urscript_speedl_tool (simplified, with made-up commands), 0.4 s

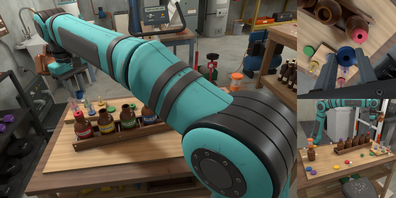R -278 323 554, 0 100 0, -57 0 -82, 30. Camera 553, -5 56 83, 100 8 0

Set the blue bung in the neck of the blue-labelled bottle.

speedl(in_tool([0.172, -0.154, -0.008, 0.00, 0.01, 0.07]), a=5)
rq_move(254)
